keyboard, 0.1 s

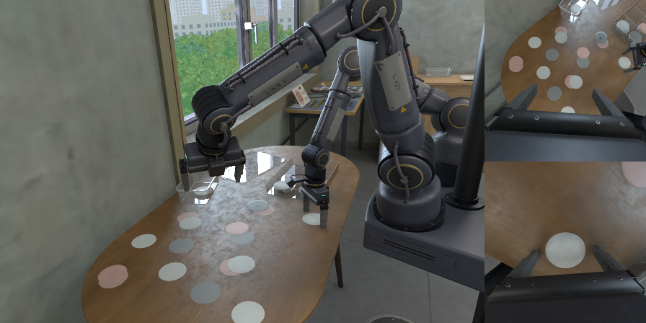R 211 636 1053, 0 100 0, -30 0 95, 110. L -90 333 732, -14 86 50, 96 0 27, 110. Base. Camera 1398, -2 37 93, 100 6 0

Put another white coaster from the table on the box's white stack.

R> x31
